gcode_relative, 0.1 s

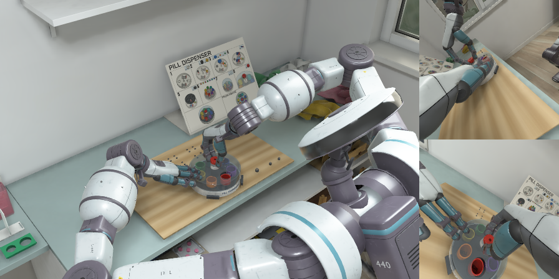R 674 -45 109, 0 1 -100, 100 -8 0, 23, tips 24 37 153, 34 79 155, 9 80 154. L 683 156 52, 1 -5 -100, 10 99 -5, 35, tips 72 -128 92, 37 -177 119, 7 -190 125. Base. Camera -297 808 1147, 61 -52 -59, -65 -76 0

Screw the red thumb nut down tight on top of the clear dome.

T1 G91 G1 X0.4 Y0.3 Z0.3 A0.3 B-0.2 C-11.2 S7.7
T2 G91 G1 X0.0 Y0.0 Z0.0 A0.0 B0.0 C0.0 S20.5
